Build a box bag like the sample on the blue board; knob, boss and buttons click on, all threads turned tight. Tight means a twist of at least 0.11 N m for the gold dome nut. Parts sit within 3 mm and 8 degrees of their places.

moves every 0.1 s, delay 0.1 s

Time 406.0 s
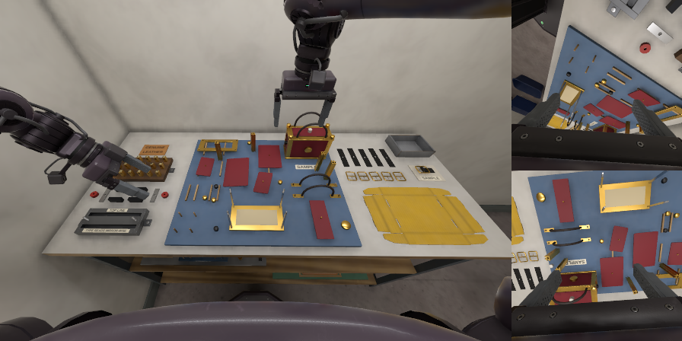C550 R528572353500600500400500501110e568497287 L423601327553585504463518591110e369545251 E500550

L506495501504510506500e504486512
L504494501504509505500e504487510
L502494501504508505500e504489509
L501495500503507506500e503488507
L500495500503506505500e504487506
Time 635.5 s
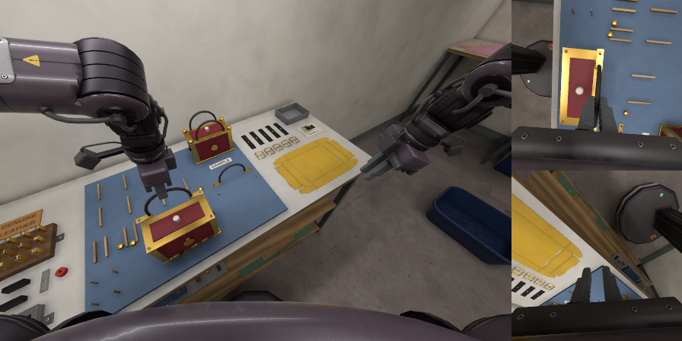C549 R573594327466594503491500400017e624530255 L441593312485598491448500585007e396502272 E500550

L499504499499501499500
L500505498
L500505498
L499505499
L499504499
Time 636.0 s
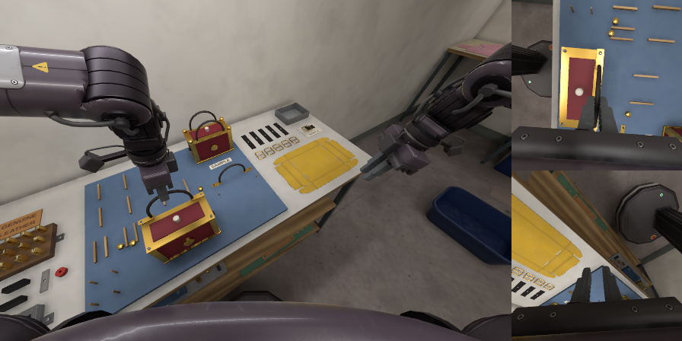C549 R573594327466594503491500400017e624530255 L441596311486598490448501586007e396503273 E500550

L499504499
L499505499
L499505499
L499504499
L499503498
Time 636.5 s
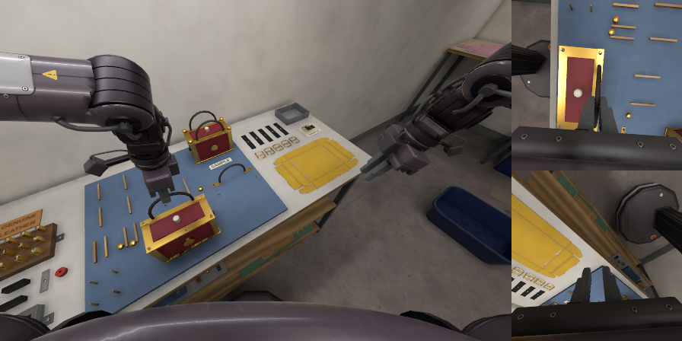C549 R573594327466594503491500400017e624530255 L441599312486598490448501586007e396504274 E500550

L500502498
hold
L499500499
hold
hold
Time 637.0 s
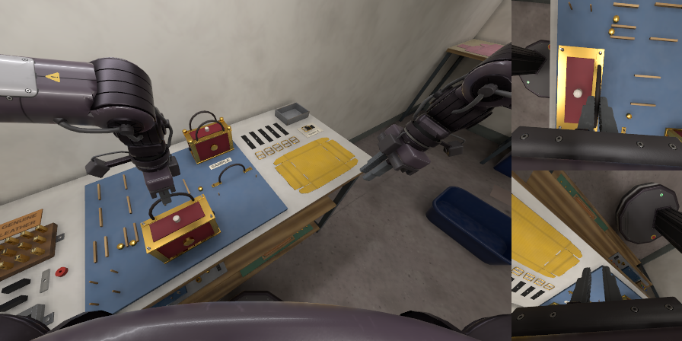C549 R573594327466594503491500400017e624530255 L441599312486598490448501586007e396505274 E500550

hold
hold
hold
L499500499500500500515
hold
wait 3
